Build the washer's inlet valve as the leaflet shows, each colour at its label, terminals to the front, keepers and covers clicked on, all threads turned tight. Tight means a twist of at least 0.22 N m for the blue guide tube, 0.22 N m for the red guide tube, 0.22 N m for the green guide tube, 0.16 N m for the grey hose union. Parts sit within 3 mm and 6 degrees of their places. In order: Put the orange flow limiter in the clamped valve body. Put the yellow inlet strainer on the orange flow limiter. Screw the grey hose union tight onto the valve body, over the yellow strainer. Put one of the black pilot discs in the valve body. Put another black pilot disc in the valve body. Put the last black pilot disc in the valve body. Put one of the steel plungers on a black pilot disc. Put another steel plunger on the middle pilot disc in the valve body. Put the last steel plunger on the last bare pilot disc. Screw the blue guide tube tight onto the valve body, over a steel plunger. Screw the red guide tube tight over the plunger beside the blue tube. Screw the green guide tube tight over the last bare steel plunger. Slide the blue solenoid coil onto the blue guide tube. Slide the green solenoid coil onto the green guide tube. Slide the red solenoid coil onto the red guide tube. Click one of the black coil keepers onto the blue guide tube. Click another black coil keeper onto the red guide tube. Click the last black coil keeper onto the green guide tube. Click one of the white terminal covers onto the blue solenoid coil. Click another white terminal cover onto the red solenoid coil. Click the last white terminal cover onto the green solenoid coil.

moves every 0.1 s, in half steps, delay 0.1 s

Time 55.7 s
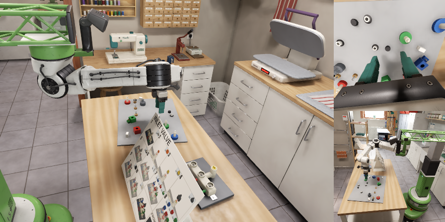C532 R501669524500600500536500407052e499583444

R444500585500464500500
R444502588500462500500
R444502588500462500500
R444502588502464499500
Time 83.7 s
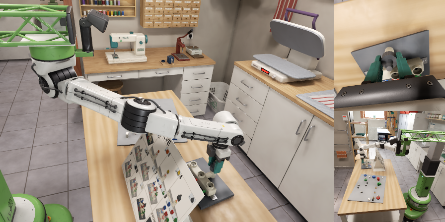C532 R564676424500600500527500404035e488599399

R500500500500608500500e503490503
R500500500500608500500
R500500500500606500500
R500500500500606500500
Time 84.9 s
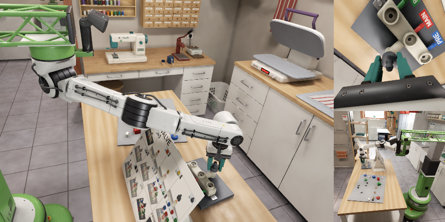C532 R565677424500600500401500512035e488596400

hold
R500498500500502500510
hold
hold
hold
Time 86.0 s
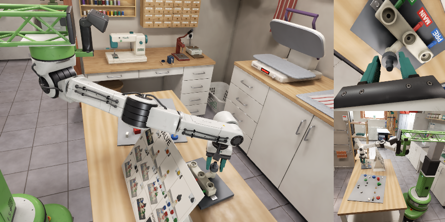C532 R565677424500600500401500515045e488596400

R497464503
R492440512500496500500
R484428527500488500487
R469444553500476500500
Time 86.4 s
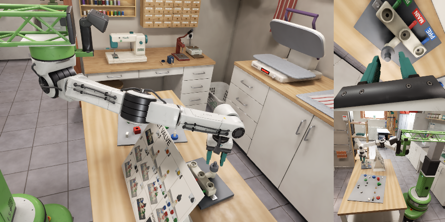C532 R563667426500600500401500513045e487591399

R455476576498466501500
R449496588498462501500
R449502588501462502500
R448506587501462502500
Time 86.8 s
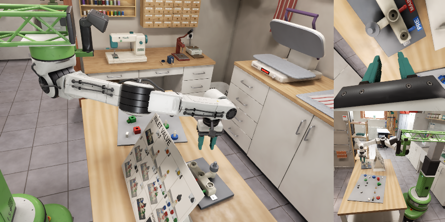C532 R554662442500600499401500487036e486583399

R447508588501462502500
R448506590500462500500
R449506588500462500500
R448506587501460502500
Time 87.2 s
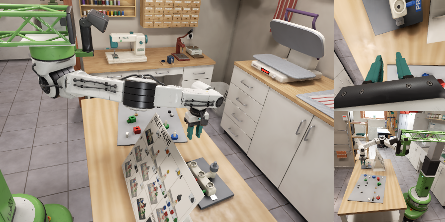C532 R544664459500600500407500463032e488581403

R448506587501460502500
R449504588500462500500
R449504588500462500500
R449506588500462500500
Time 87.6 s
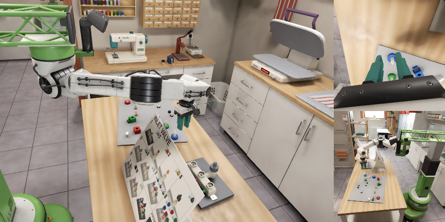C532 R532665480500600500424500435032e492581411

R448506587500462500500
R448506587500462500500
R448506587501462502500
R448506590501462502500
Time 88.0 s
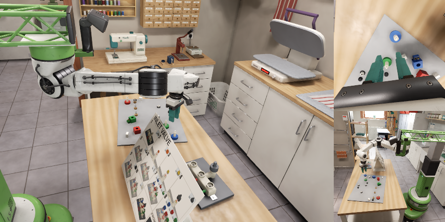C532 R522667497500600499443500418032e496582423

R448506587500462500500
R448508587500462500500
R448510587500462500500
R451516584502464499500
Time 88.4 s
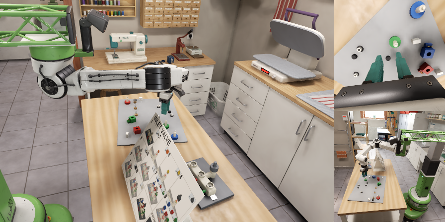C532 R509669519500600499473499404032e499584439

R457524576502466499500
R471530552500478500500
R482528526500488500500
R494518508
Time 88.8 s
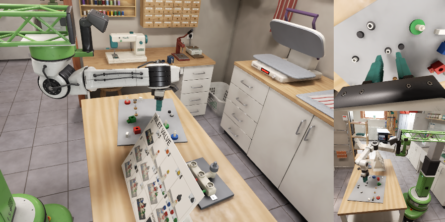C532 R501674532500600499493499400032e500588454

hold
hold
hold
R500510500
R498526501
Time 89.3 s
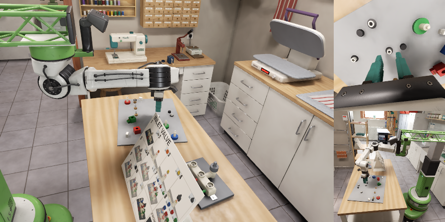C532 R501676533500600500495500400032e500590455

R497540500
R498544501
R500538500
R498528501
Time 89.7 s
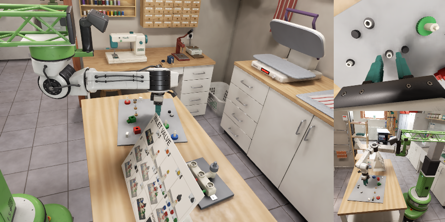C532 R501683533500600500495500400032e500594457

R500514500
hold
hold
R498500501500500500468
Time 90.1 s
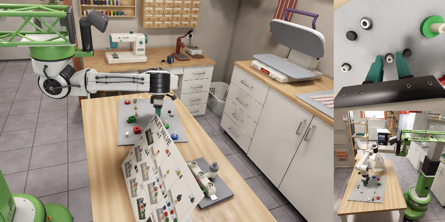C532 R501687533500600500495500400032e500597457

hold
hold
R500498497
hold
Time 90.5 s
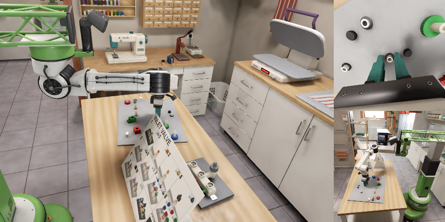C532 R500687533500600500495500400021e500597457

hold
hold
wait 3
R498486501
R500466500
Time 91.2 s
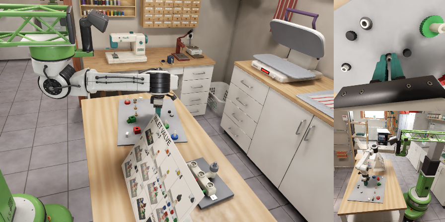C532 R500687533500600500495500400013e500597457

R502438496
R504418489
R516422463500494500500
R529438433500490503500
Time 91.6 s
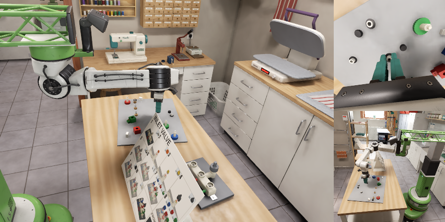C532 R501678533500600500495500400013e500589454

R538462412500488503500
R538478404500486500500
R540488399500484500500
R541492401500486500500
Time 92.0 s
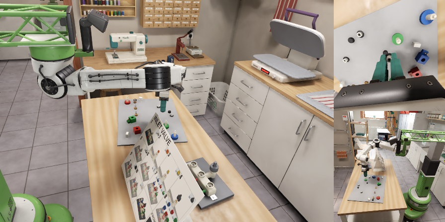C532 R508666515500600500504500400013e499583436

R541494401498486501500
R541492401498486501500
R541492401500486500500
R541492401499486498500
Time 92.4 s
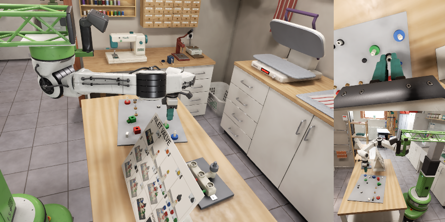C532 R517664493499600500515500401013e495581418

R541492401499486498500
R541492401500486500500
R541492401500486500500
R541492401500484500500
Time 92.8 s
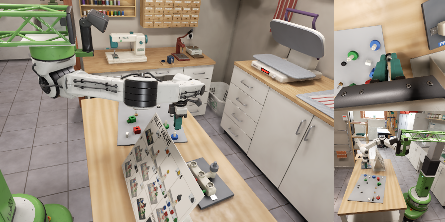C532 R526663472500600500525500403013e488581402

R541492401500484500500
R541492401500486500500
R541496401500486500500
R540504405499486498500
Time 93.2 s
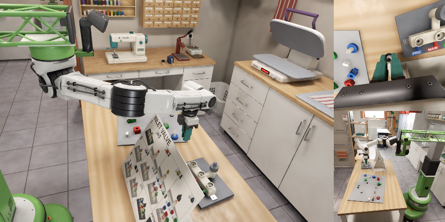C532 R534661453500600500535500406013e481582391

R533530419499488498500
R526550438500492500500
R515552466500496500500
R507536486499498498500
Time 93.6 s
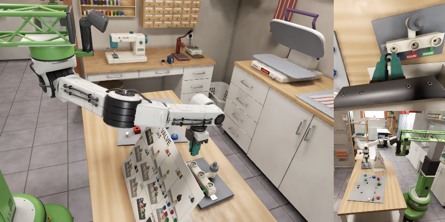C532 R542665434500600500544500410013e478587386

R500518497
R500506500
hold
hold
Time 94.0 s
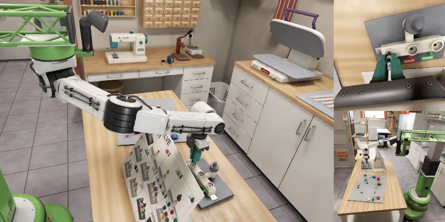C532 R544672430500600500545500411013e478590386

R498506501
R498514501
R500518500
R500518500
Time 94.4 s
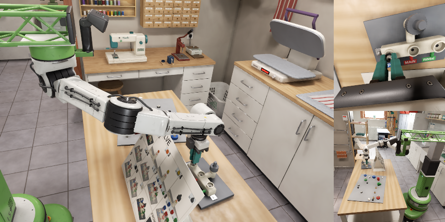C532 R544674431500600500545500411013e478591386

R500516500
R500512500
R500508500
hold
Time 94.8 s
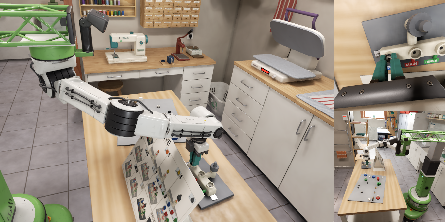C532 R544677431500600500545500411013e479593386

hold
hold
R500498500500500500513
hold
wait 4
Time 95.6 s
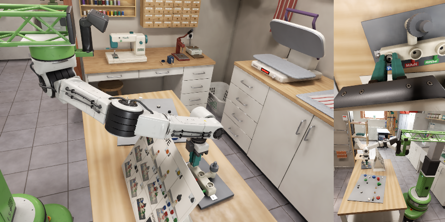C532 R544677431500600500545500411020e479594387

hold
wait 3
R498484501
R498466501
R498440510500498500500
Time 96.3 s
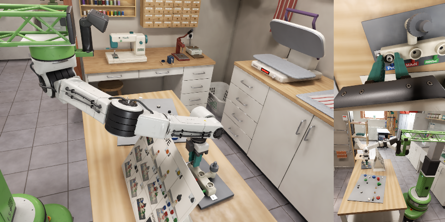C532 R544676431500600500545500411026e479593386

R495424525500494500506
R487440559500486500500
R480472591500478500500
R478494609500476500500
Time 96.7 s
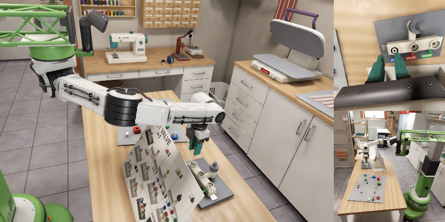C532 R542663437500600500550500413027e479585388

R478504609500476500500
R476508607501476502500
R476508607501474502500
R478508609500474500500
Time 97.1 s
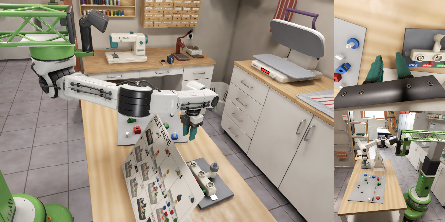C532 R538663461500600500565500424032e487585399

R478508609500476500500
R478508609500476500500
R478508609500474500500
R476508607500474500500
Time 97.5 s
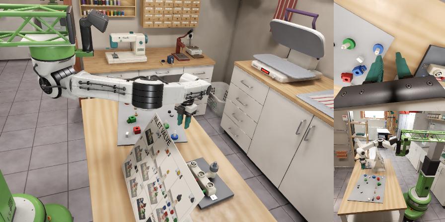C532 R533665481500600500576500436032e494586414

R476508607500476500500
R478506609502476499500
R478506609502476499500
R476508607500474500500
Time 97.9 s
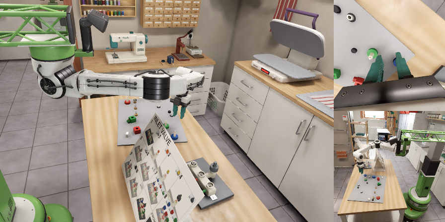C532 R528667508500600500588500453032e499589433

R476512607500476500500
R480520602502478499500
R482526589502480499500
R487530559500486500500
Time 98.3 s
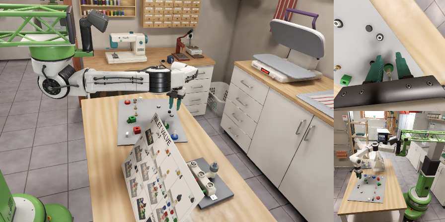C532 R523670531500600500595500470032e500593454

R494528529502492499500
R498516510
hold
R500498500500500500500
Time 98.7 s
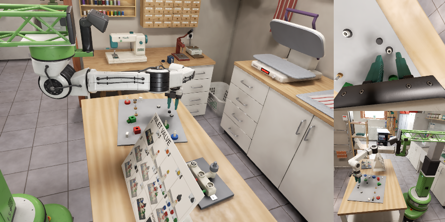C532 R521676540500600500597500477032e499597463

hold
hold
R499512498
R499526498
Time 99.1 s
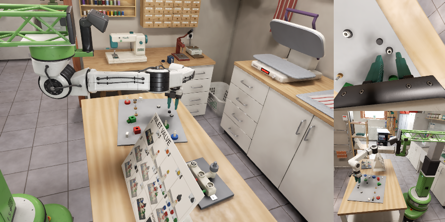C532 R521676540500600500597500477032e499597463

R499540498
R500544500
R500540500
R500528500
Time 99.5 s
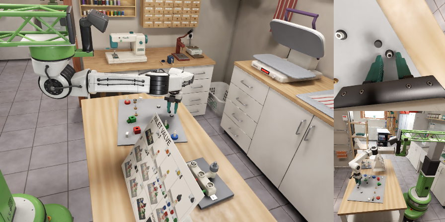C532 R521682540500600500597500477032e499602464

R499514498
hold
R500500500
R500500500500500500468
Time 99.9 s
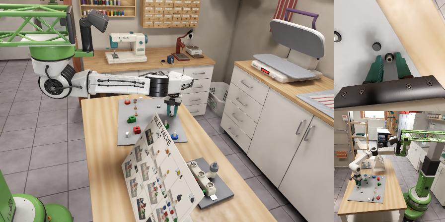C532 R521687540500600500597500477032e498604464

hold
hold
R500498500
hold
hold
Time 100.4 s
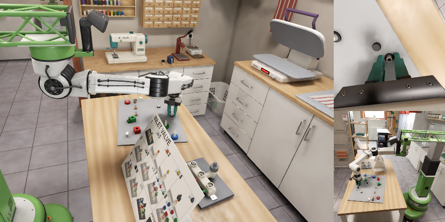C532 R521687540500600500597500477026e498604464

hold
hold
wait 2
R500484500
R499466498
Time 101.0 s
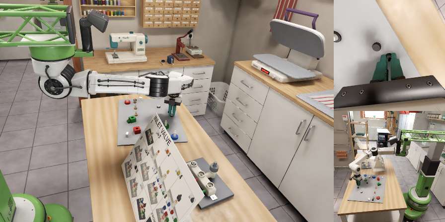C532 R521687540500600500597500477012e498604464

R500438494500502500500
R504420483500504500500
R511424454500510500500
R519444421498516501500
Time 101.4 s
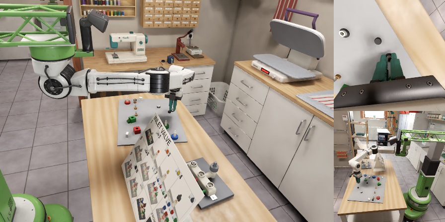C532 R522675538500600500597500476012e499597461

R524466403498520501500
R525482397501520502500
R525490394500520500500
R525492394498522501500
